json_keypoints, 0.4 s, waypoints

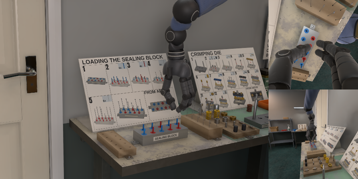R 696 -96 130, -8 -3 -100, -98 20 7, 13, tips 0 -19 177, 15 17 178, -15 16 178. Base. Camera 167 1181 559, 47 -84 -26, -87 -50 3
{"arm": {"points": [705.5, -92.3, 249.3, 712.3, -99.3, 128.6, 680.1, -92.9, 130.9], "thumb": [0.0, -18.5, 176.9], "index": [15.2, 17.2, 178.2], "middle": [-15.2, 16.4, 178.3]}, "base": [0.0, 0.0, 0.000]}

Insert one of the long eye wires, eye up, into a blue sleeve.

{"arm": {"points": [686.3, -148.2, 275.7, 689.0, -156.9, 155.0, 663.2, -136.4, 157.4], "thumb": [0.0, -19.1, 176.6], "index": [15.2, 17.8, 178.1]}}
